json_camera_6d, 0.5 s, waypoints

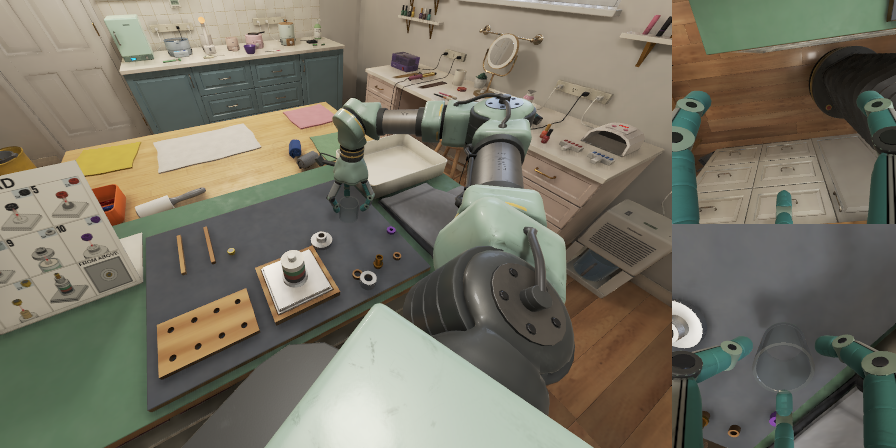R 38 -62 738, 0 71 71, 82 -41 41, 68, tips 0 -42 146, 37 21 147, -36 21 146. L -491 303 107, 0 71 71, 63 -55 55, 142, tips 0 82 147, 71 -41 147, -71 -41 147. Base. Head -51 45. Camera 552, 0 -71 -71
{"right": {"position": [0.038, -0.062, 0.738], "rotation": [-0.577, -0.580, 0.575, 0.817, -0.406, 0.410], "gripper": 0.068, "thumb": [0.000, -0.042, 0.146], "index": [0.037, 0.021, 0.147], "middle": [-0.036, 0.021, 0.146]}, "left": {"position": [-0.491, 0.303, 0.107], "rotation": [-0.774, -0.449, 0.447, 0.633, -0.549, 0.546], "gripper": 0.142, "thumb": [0.000, 0.082, 0.147], "index": [0.071, -0.041, 0.147], "middle": [-0.071, -0.041, 0.147]}, "base": [0.000, 0.000, 0.000], "head": [-0.886, 0.786]}

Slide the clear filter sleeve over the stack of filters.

{"right": {"position": [0.038, -0.059, 0.740], "rotation": [-0.577, -0.579, 0.576, 0.817, -0.406, 0.411], "gripper": 0.060, "thumb": [0.000, -0.038, 0.146], "index": [0.033, 0.019, 0.147], "middle": [-0.032, 0.018, 0.146]}, "left": {"position": [-0.491, 0.303, 0.106], "rotation": [-0.774, -0.449, 0.447, 0.633, -0.550, 0.545], "gripper": 0.142, "thumb": [0.000, 0.082, 0.147], "index": [0.071, -0.041, 0.147], "middle": [-0.071, -0.041, 0.147]}, "base": [0.000, 0.000, 0.000], "head": [-0.885, 0.786]}
